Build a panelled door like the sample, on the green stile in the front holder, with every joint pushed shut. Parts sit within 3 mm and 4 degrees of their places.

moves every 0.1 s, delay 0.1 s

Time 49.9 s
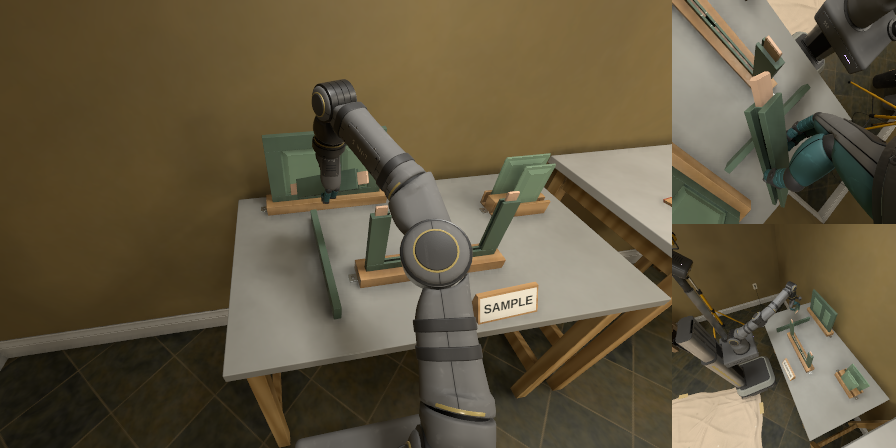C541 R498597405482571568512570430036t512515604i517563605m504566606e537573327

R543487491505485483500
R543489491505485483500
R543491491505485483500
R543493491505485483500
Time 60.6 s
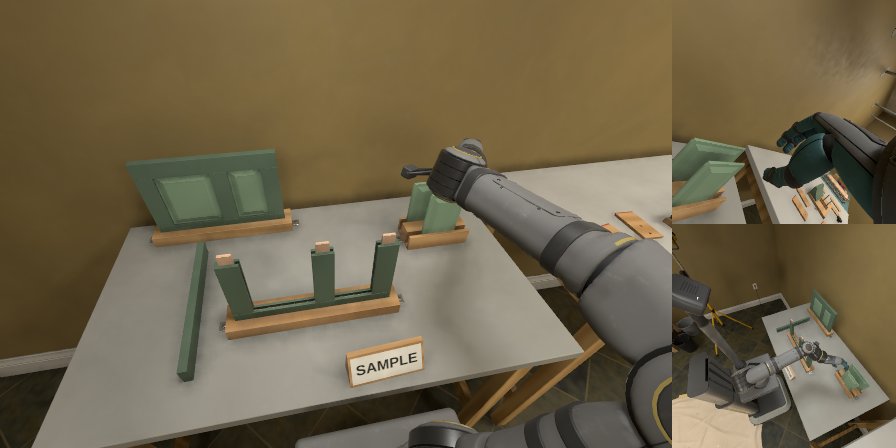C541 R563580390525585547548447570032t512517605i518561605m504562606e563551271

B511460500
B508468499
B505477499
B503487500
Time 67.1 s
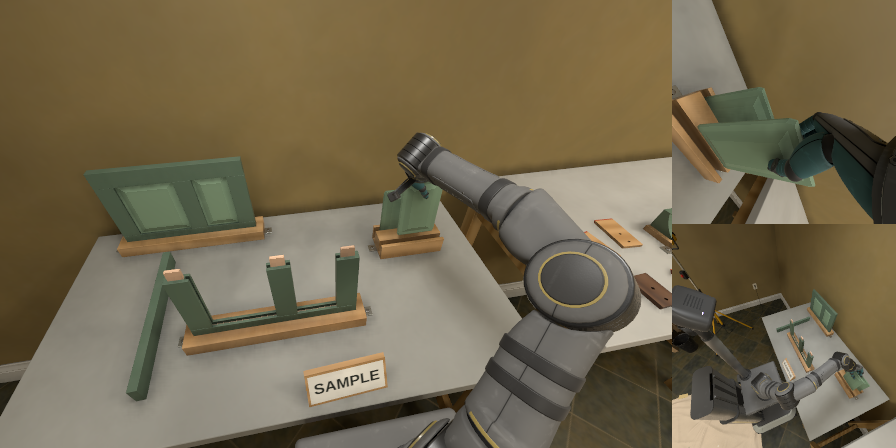C541 R552608410549587509483500598009t513528605i517550605m503550605e563563306

hold
R498499498
R497499498
Rt500513496m500495499
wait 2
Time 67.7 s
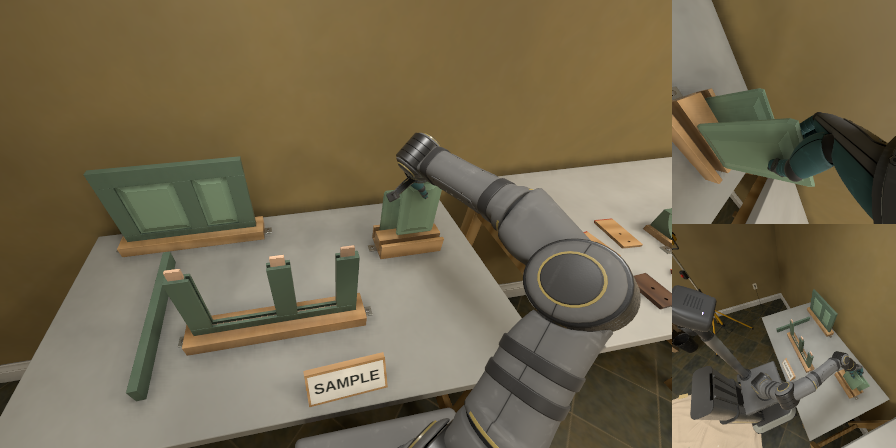C541 R552608410549587509483500598009t513528605i517550605m503550606e563563306

hold
R494490494
R487481488
R477471479
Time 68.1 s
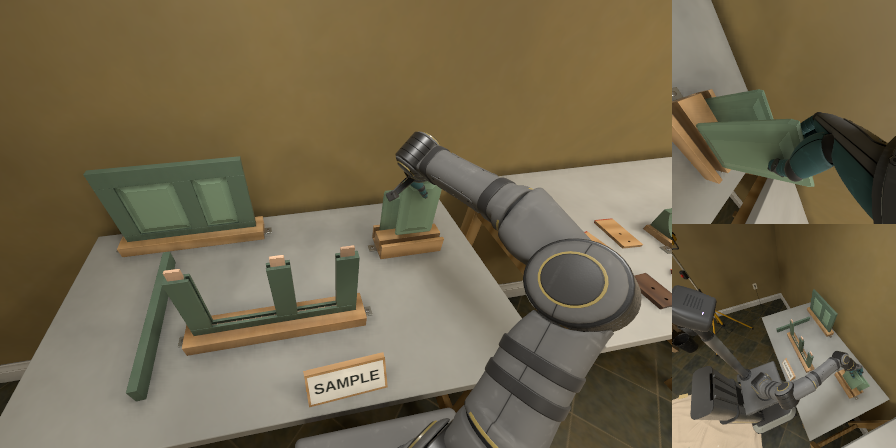C541 R550605408549587509483500598009t512528605i517550605m503550606e562561304

R470467472500499501500
R464464467
R461465465
R460465464
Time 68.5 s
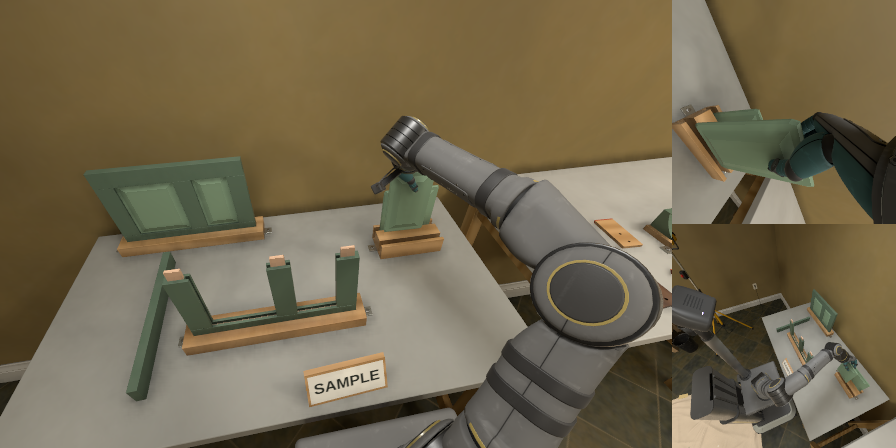C541 R539593398549587510482500598009t512528605i517550605m503550606e558555297

R459466463
R459467463
R458468462
R458469462500499500500
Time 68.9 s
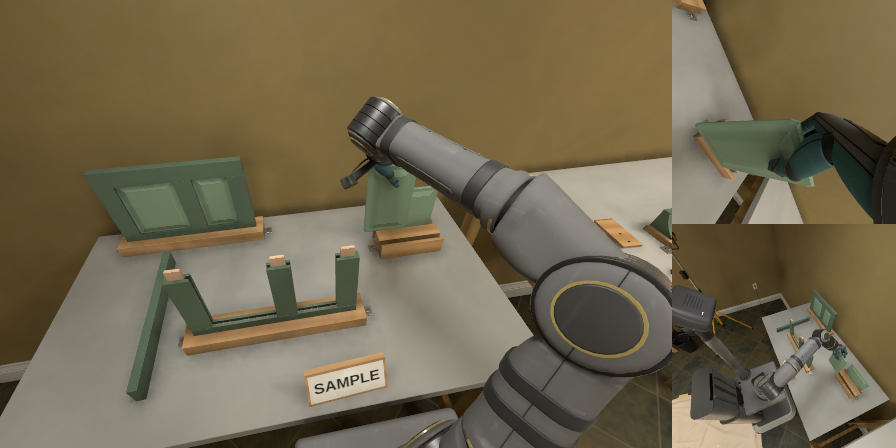C541 R525582386549587510481500598009t512528605i517550605m503550606e552550291

R458469462
R458470461
R457470461
R456472461
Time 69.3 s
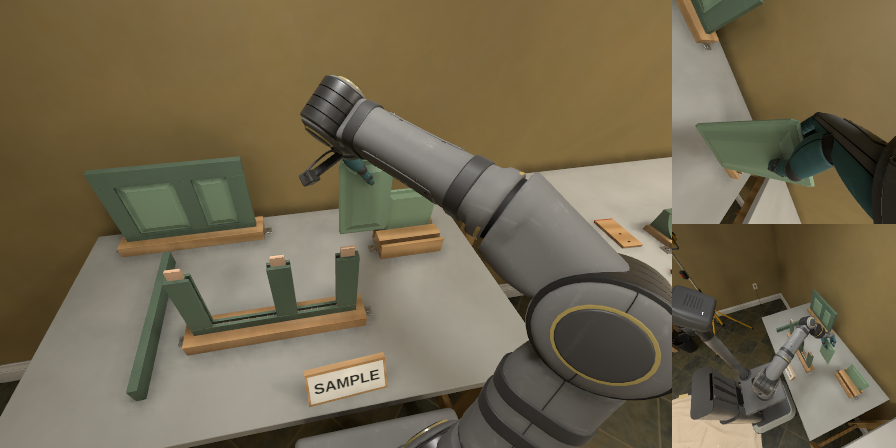C541 R508570371548587510481499598009t512528605i517550605m503550606e547547287

R456473461t499512496
R457477461
R460481463499499500500
R468490470e481496491
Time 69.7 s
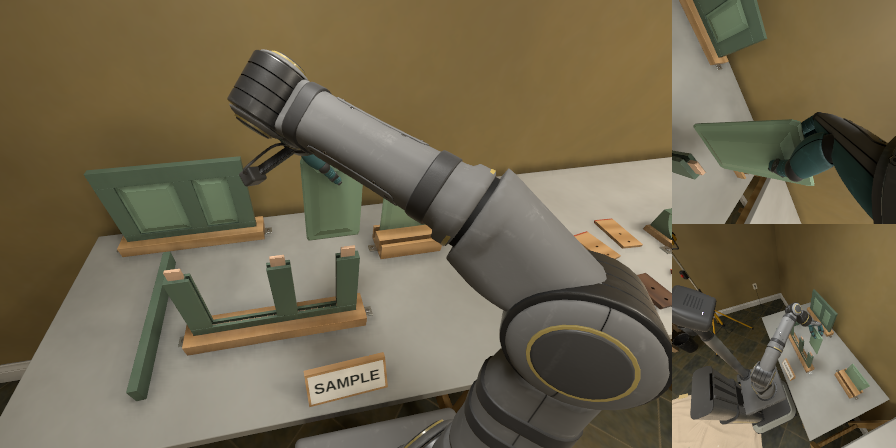C541 R495563360548587510480499598009t512528605i517550605m503550606e539545285

R477499478e488497493
R487503487e495499496
Re499500499
hold
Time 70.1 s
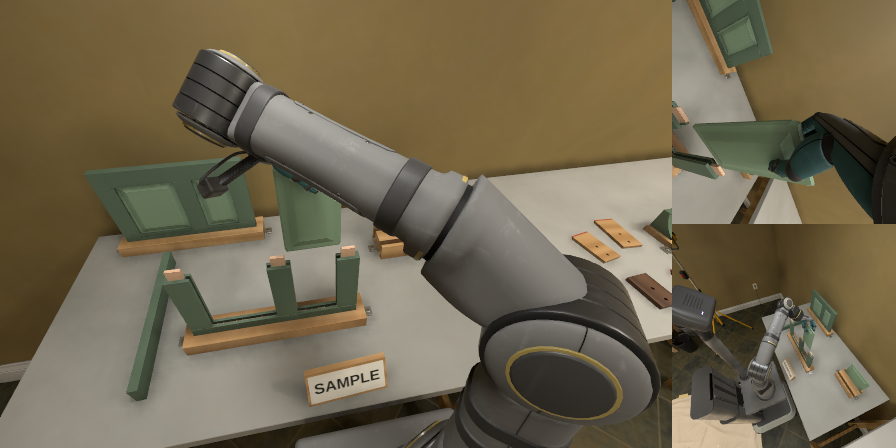C541 R489563355548587510480500598009t512528604i517550605m503550606e536545283

Rm501494497
hold
R499500499
R499503499501501501500
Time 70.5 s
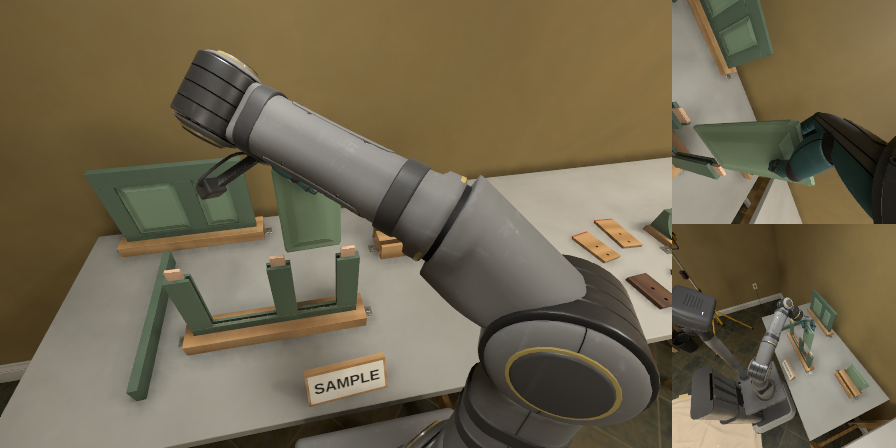C541 R489563355548587510480500598009t512528605i517550605m504550606e536545283

R498507500502501501500
R499512500
R499514499501501500500
R499515498
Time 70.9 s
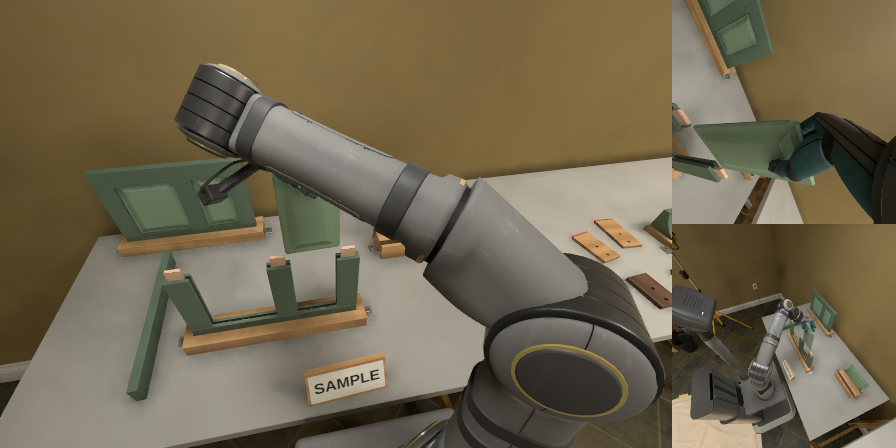C541 R489566355548587511481498598009t512528605i517550605m504550606e537545284

R499514498
R499510498
hold
hold
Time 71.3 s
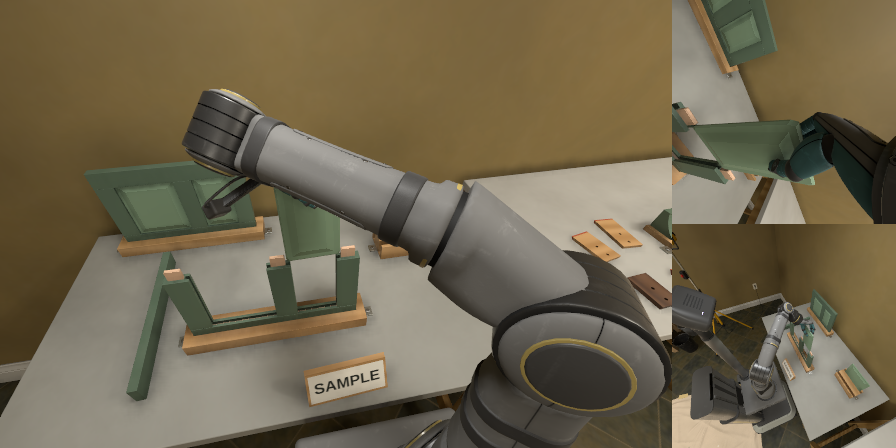C541 R489570355548587510481498598009t512528605i517550605m504550606e538545284

Rt501513496i500493498
hold
R499500499
R499503499
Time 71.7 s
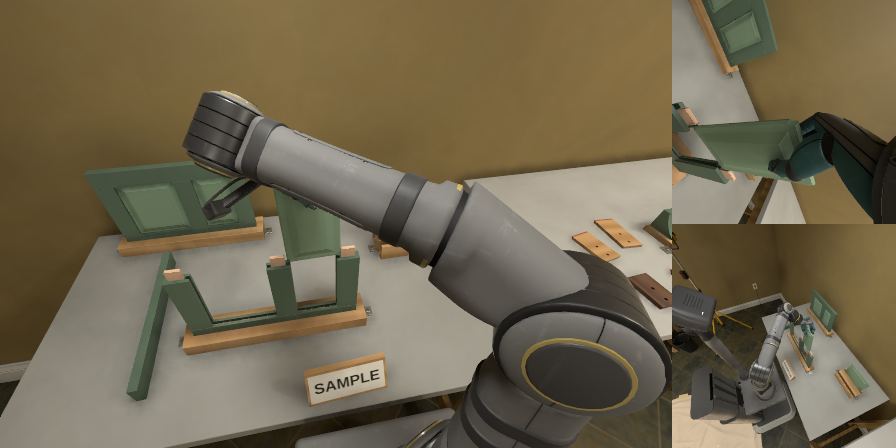C541 R489570355548587510481498598009t512528605i517550605m504550606e538545284

R499507499
R500509499501501500500
R500509498
hold
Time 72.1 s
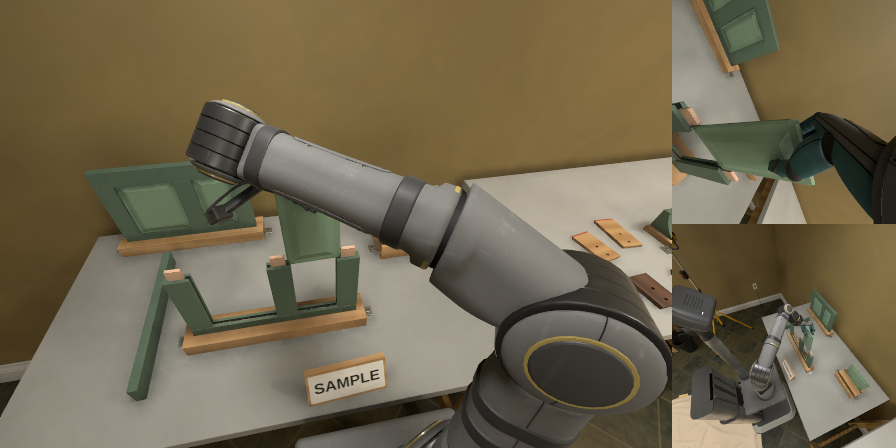C541 R489573355548587511482498598009t512528605i517550605m504550606e539545285

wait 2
R499500499
hold
R499502499
R499509498e501500498
R499519498
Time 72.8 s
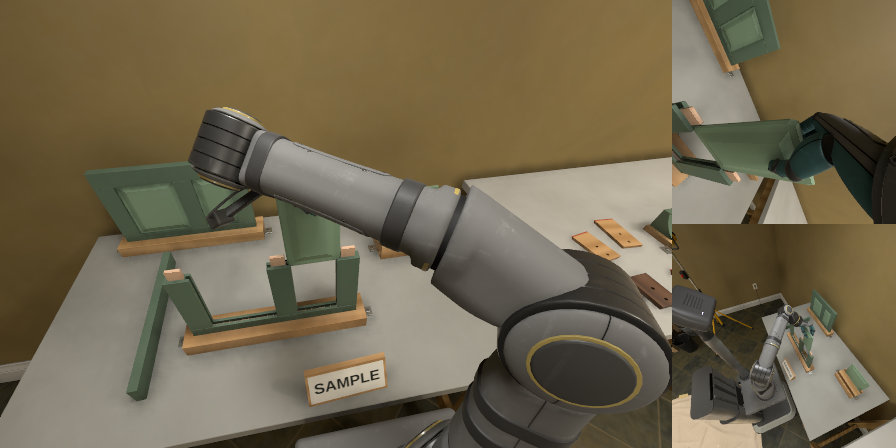C541 R489574355548587511482498598009t512528605i517550605m504550606e540545285

R499527498500500501500
R499533499
R500539499
R500545498e503500500
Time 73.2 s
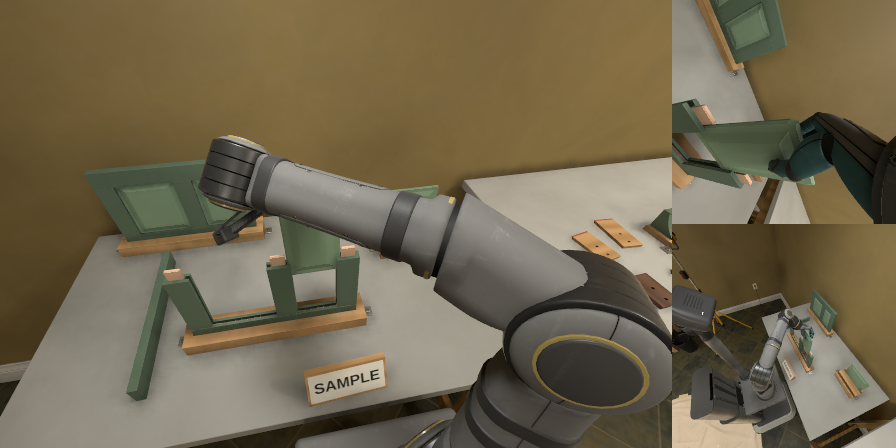C541 R489584355547588511482498598009t512528605i517550605m504550606e541546285

R499549498e498499498
R499550498e493498496
R499545499e491498496
R500538499e490498496
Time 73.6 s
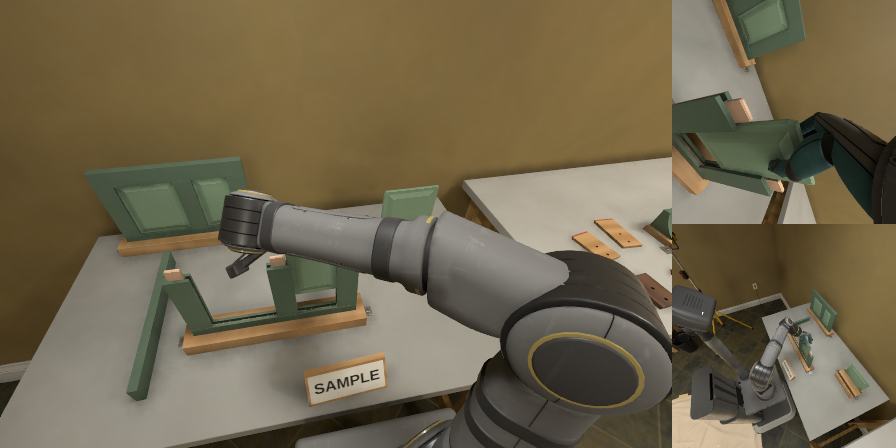C541 R489601355547587511482498598009t512528605i517550605m504550606e539545284

R500528499e490498496
R499521498e491498496
R499517498e492499496
R499515498e492499496
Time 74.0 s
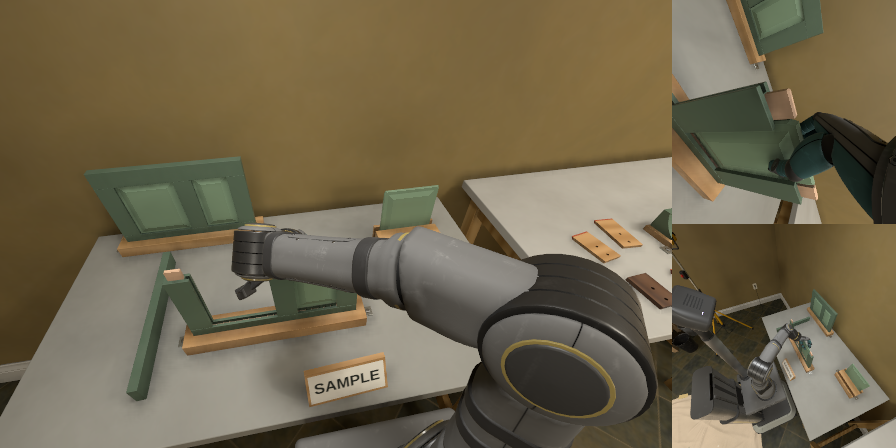C541 R489612355547588511482498598009t512528605i517550605m504550606e535545283

R499509499
R499504499
Rt503513496
hold
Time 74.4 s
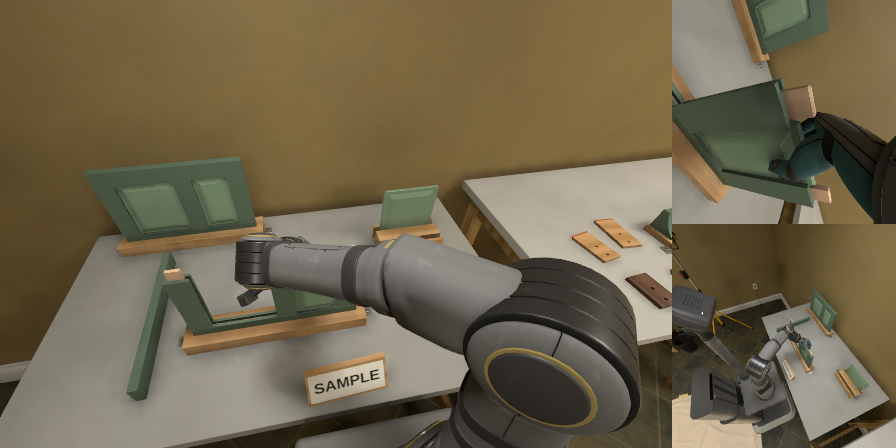C541 R489614355547588511482497598009t512528605i517550605m504550606e533544282

hold
Rt501507498i500496499m500497499
Rt499500500i500500501m500499500
Rt500499500i500501500m500501500
Rt500499500i500502500m500502500
Rt501498500m500503500
Rt500498500i500503500m500503500
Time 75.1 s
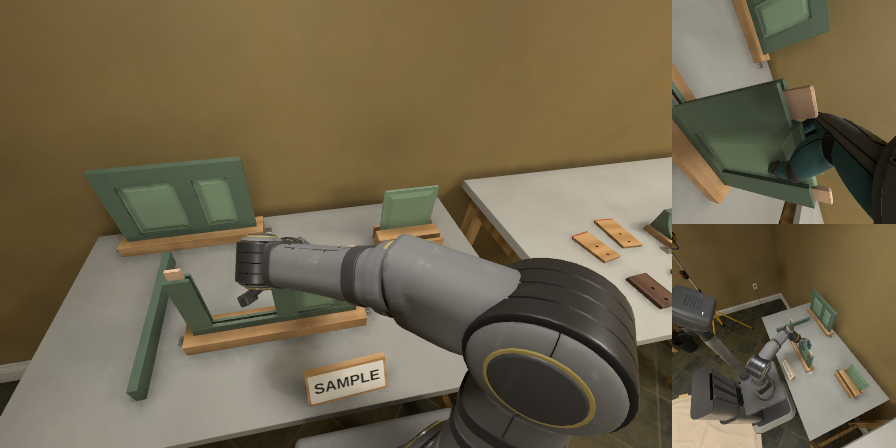C541 R489615355547588511482498598013t511526605i517552606m504552606e533544282

Rt501494500i500506500m500507500
hold
hold
hold
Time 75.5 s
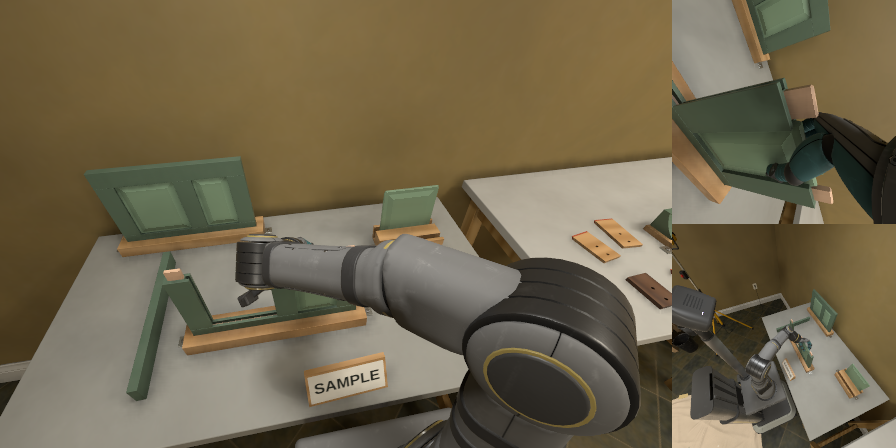C541 R489615355547588511482498598024t512521605i517557606m504559606e533544282

Rm500500499
hold
R499494499t501500500
R499482499
R500470499
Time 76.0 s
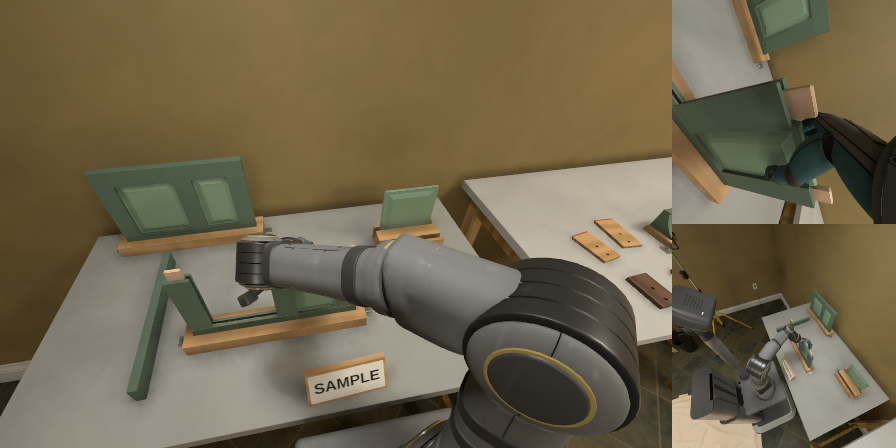C541 R489613355547588511482498598026t512520605i517558606m504559605e535545283

R500461499
R503457502t500497500i500504500m500503501e516503505
R506454507
R515456516m500502500
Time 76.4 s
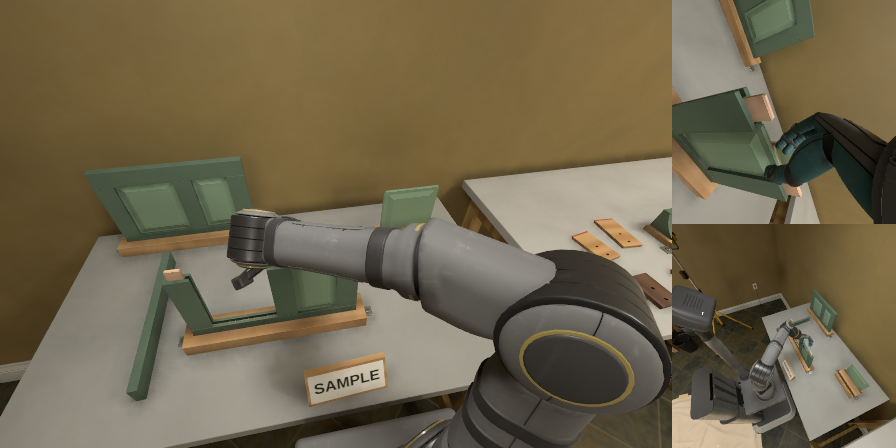C541 R489600356547588511482498598029t513519605i517560606m504560605e541546285

R525461528500500499500
R535469538e509503505
R540476544
R542483546
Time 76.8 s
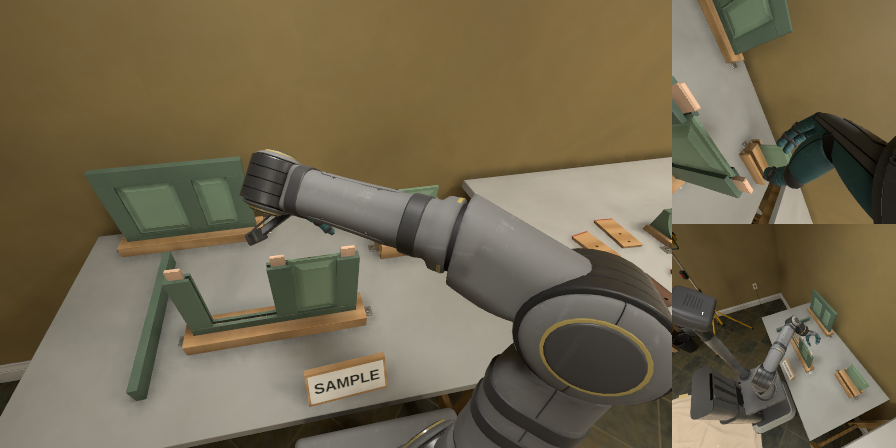C541 R499586367547588510482498598032t513517605i517562606m504561605e545547287

R543489548501500499500
R543495549
R544499549500500499500
R544504549500500499500
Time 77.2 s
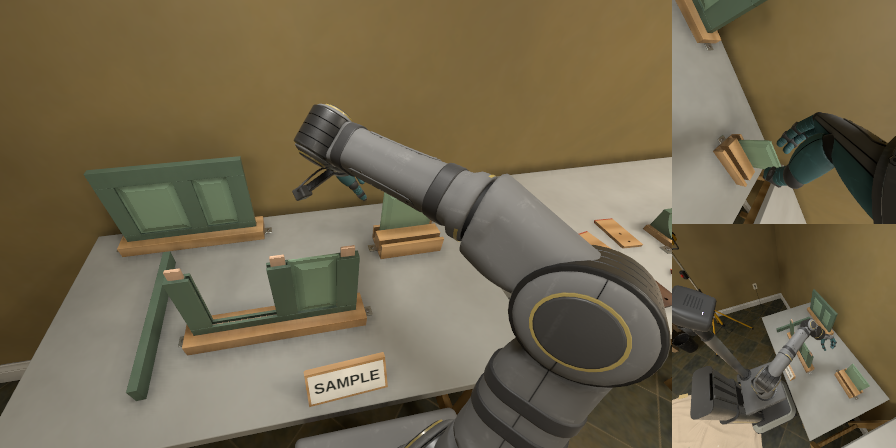C541 R514583384547587510482498598032t513517605i517562606m504561605e547549293

R543508548
R542513548501500499500
R542517547501500499500
R541522546
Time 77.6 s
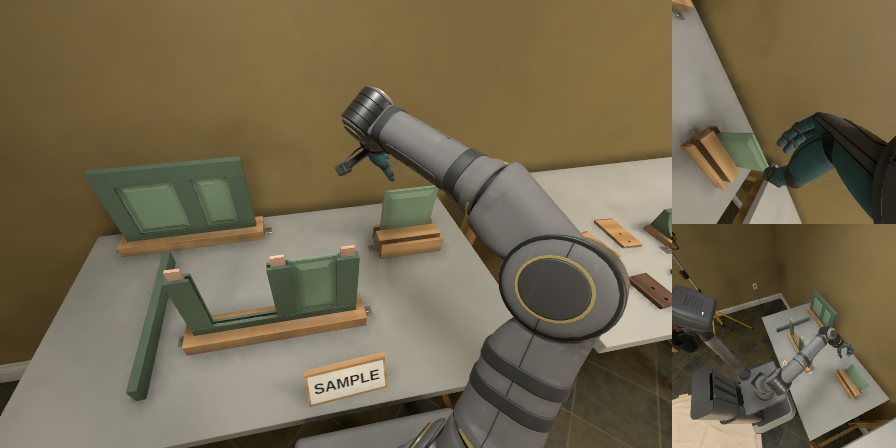C541 R530585401548587509483499598032t513517605i517562606m504561605e552556304

R539527545
R536533541501500499500
R532540537500500499500
R524541528
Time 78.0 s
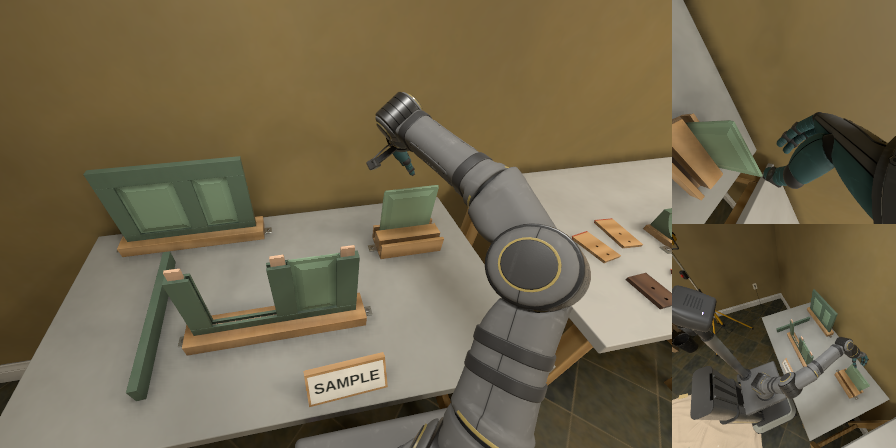C541 R546597419549587509483500599032t513517605i517562606m504561605e554565315

R514536517
R506525507
R501513501
R500505500
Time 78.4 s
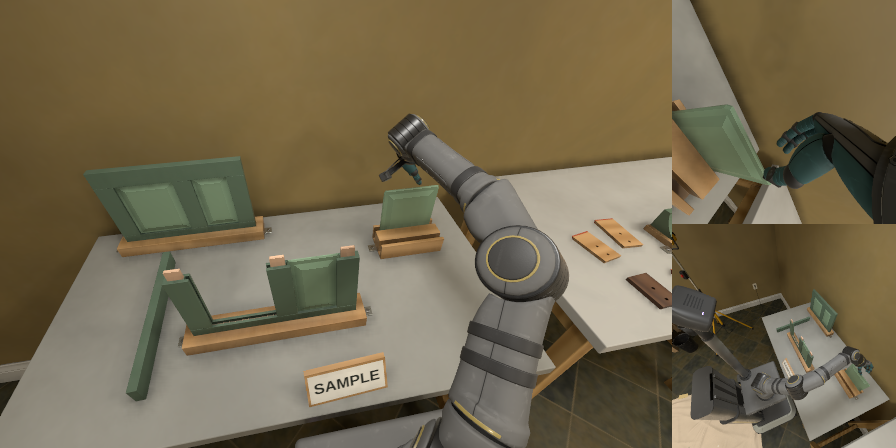C541 R550607424549587509483500598032t513517605i517562606m504561605e556570318

R499501499
hold
hold
R499508497i500499500
R499516496t500502500i500498500
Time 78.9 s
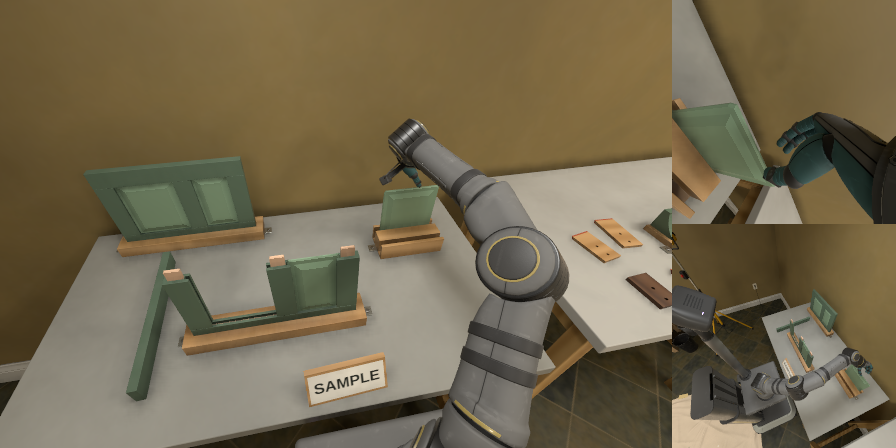C541 R550607424549587509483500598032t513517605i517562606m504561605e556570318

R499525496m500499500
R499527498t500503500i500497500m500497500
R499528499t500504499i500496499m500499500
R500526499t500501500i500499500m500498500
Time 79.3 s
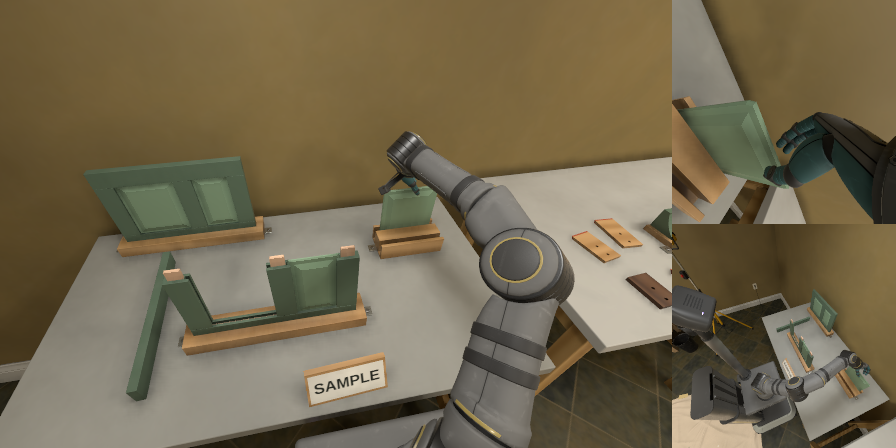C541 R550616423549587509483500598027t513520605i517559606m504560605e558571318

R499521498
R499516498
R499509498
hold
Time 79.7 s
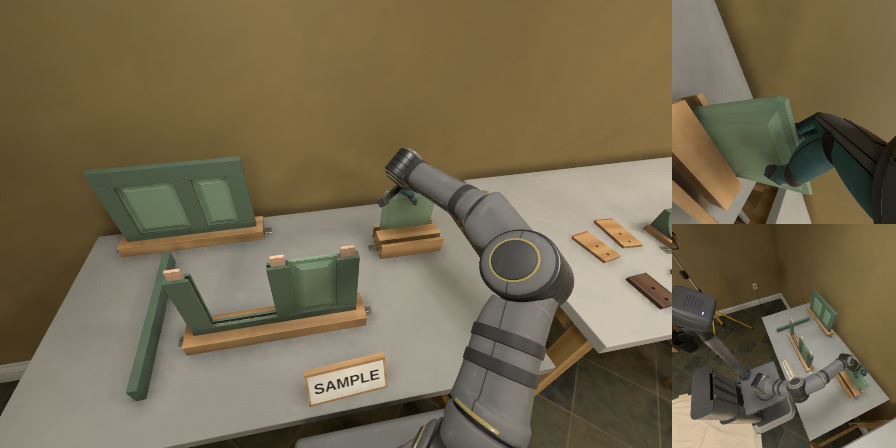C541 R550623423549587509483500598026t513520605i517559606m504558605e558572319

hold
Rt500503500i500496500m500497500
Rt500505500i500493500m500495500
Rt500505500
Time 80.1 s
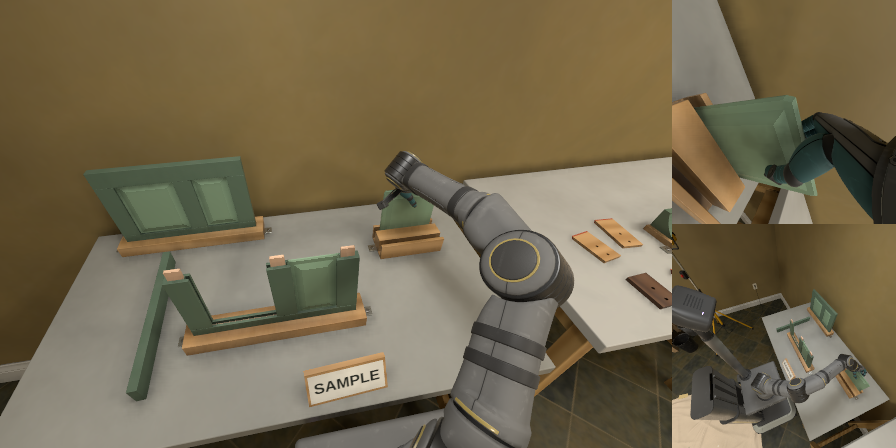C541 R550624423549587509483500598021t513522605i517555606m504556605e558573319

Rt500505500i500493500m500495500
Rt500505500i500493500m500495500
Rt500505500i500493499m500495500
Rt500500499i500498499m500495500
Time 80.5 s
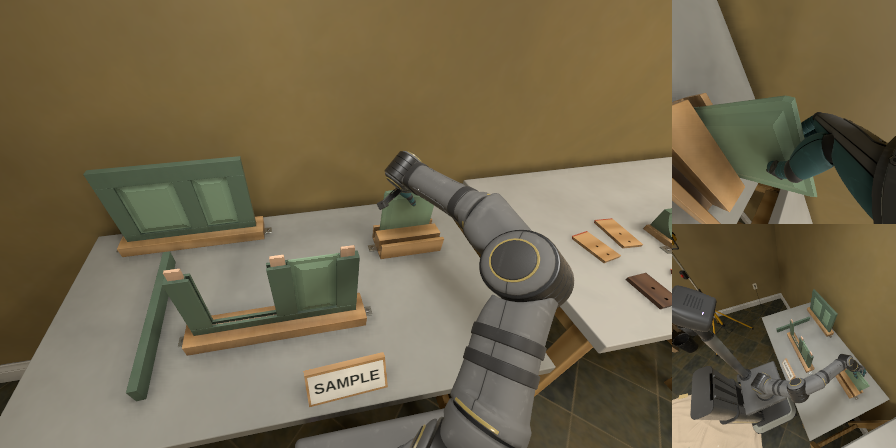C541 R550624423549587509483499598012t513526605i518550606m504551605e558573319

Rt500500499m500497500
Rt500508498i500494498m500499499
Rt501514497i500491498m500499499
R499499498t501517495i499489497m500497498
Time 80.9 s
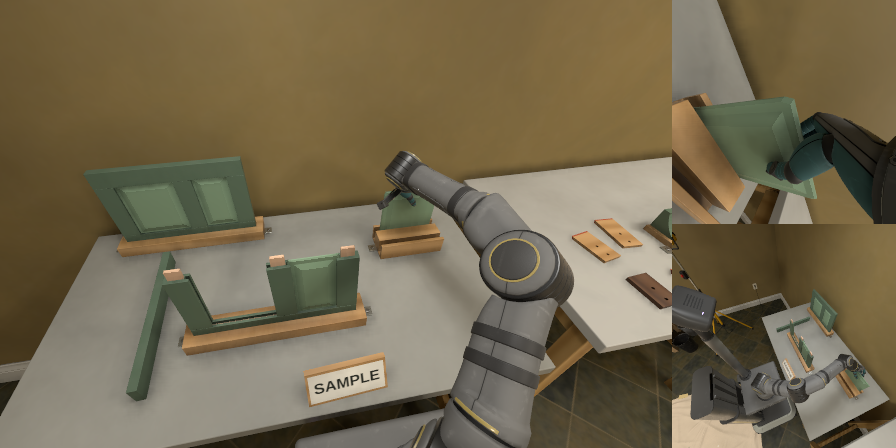C541 R550624423549587509483500598010t513526605i518548606m504549605e558573319

R499494499
R499489499t501514496
R499480499
R499475498i500488496
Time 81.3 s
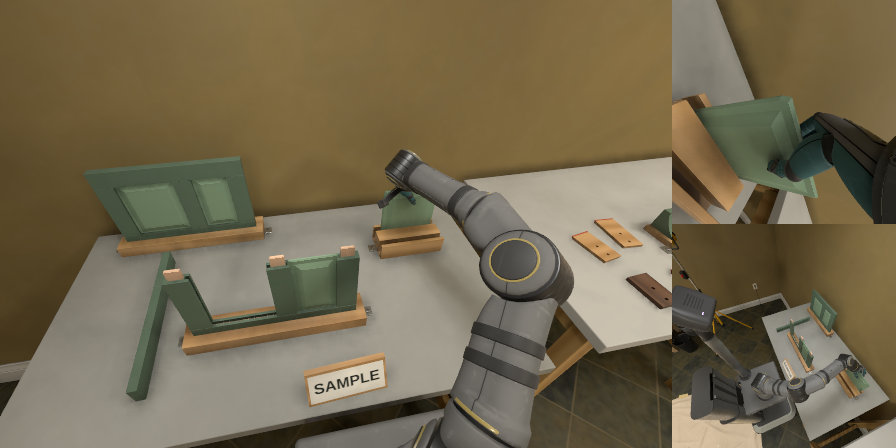C541 R550622423549587509483500598009t513527605i517549606m504549605e558572318

R499470498
R499470498
R499473498
R499478498
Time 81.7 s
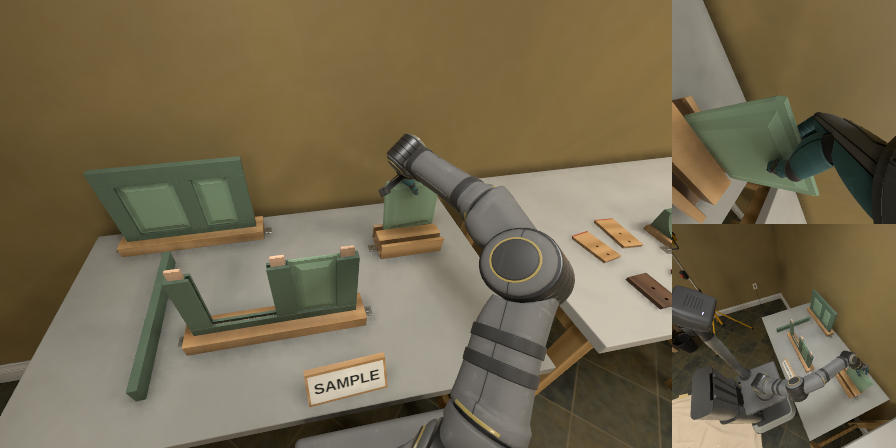C541 R550612423549587509483499598009t513527605i519548606m504549605e557570318

R499487498
hold
hold
hold
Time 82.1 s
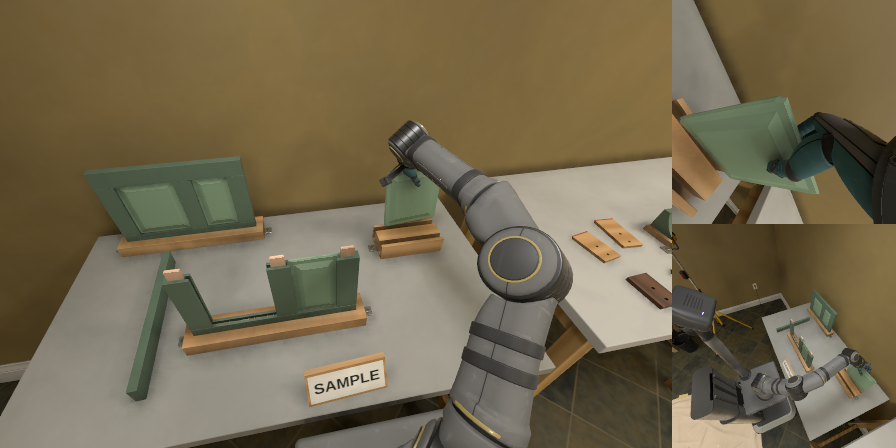C541 R550608423549587509483500598009t513527605i519548606m504549605e556569317

B500503500
B500512500
R498498498 B501525500
B502538500
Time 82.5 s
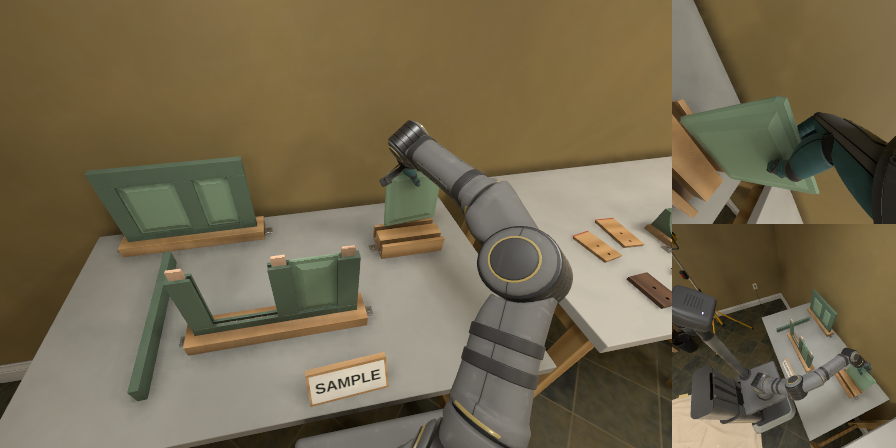C541 R550608423549587509483500598009t513527605i519548606m504549605e553569317

B502549500
B502558500
B502563500
B503565500
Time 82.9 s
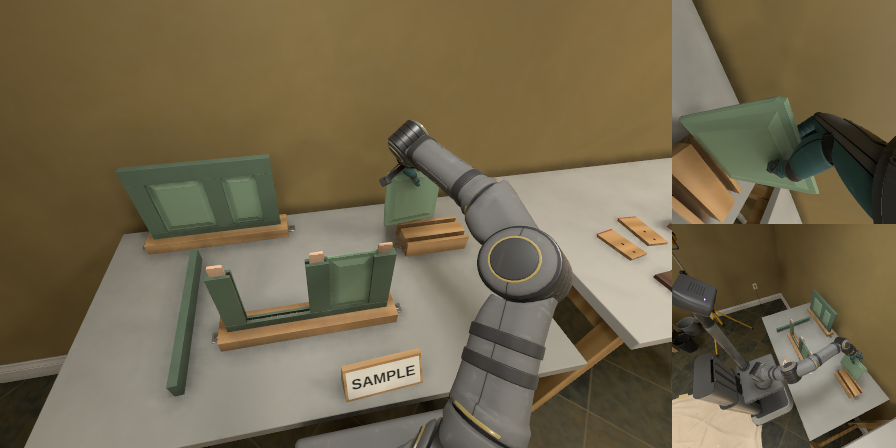C541 R550608423549587509483500598009t513527605i519548606m504549605e554569316

B503563500
Rt502515495 B502559500
B502552500
B502542500
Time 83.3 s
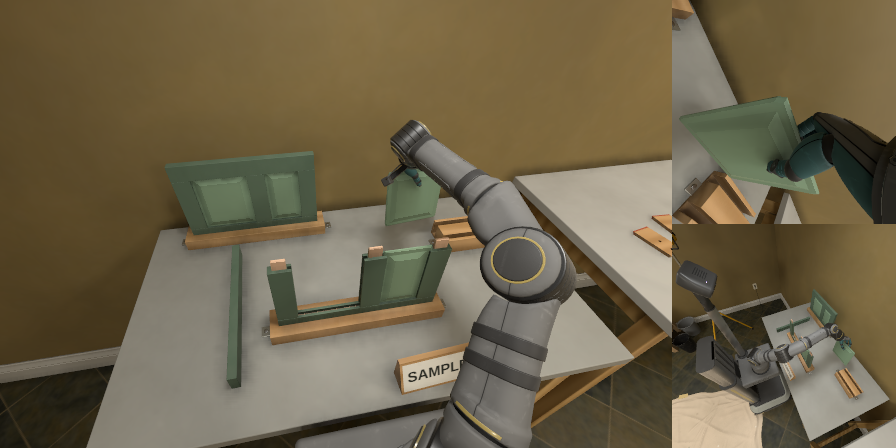C541 R551608422549586509483500598009t513527605i519548606m504549605e556569316

B501530501
B501516501
hold
hold
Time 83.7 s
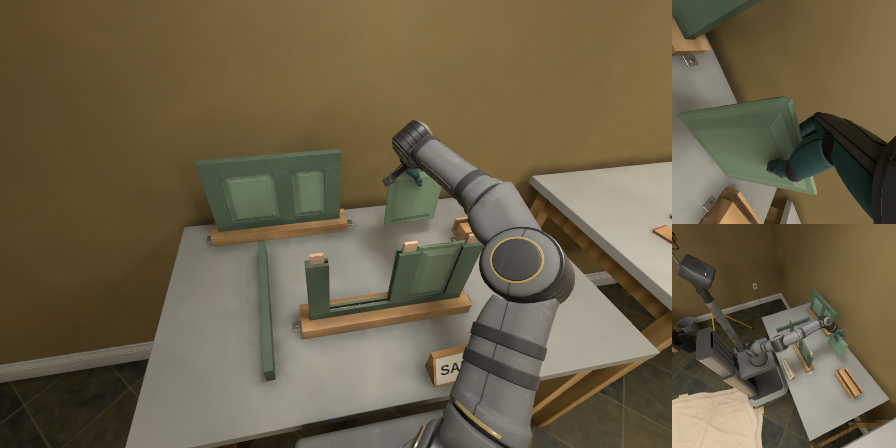C541 R553607424549586509483499598009t513527605i519548606m504549605e560569318

hold
hold
hold
hold
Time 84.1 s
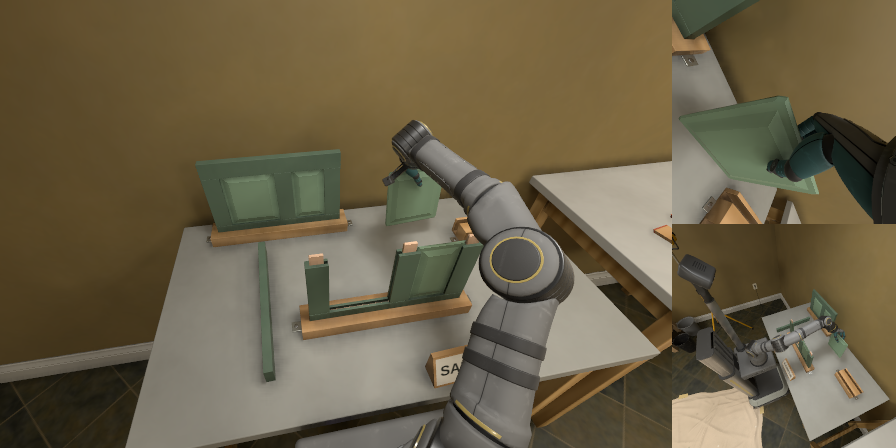C541 R552607424549586509483499598009t513527605i519548606m504549605e559569318

R497490492
R493479484
R486468472501501501500
R481463463
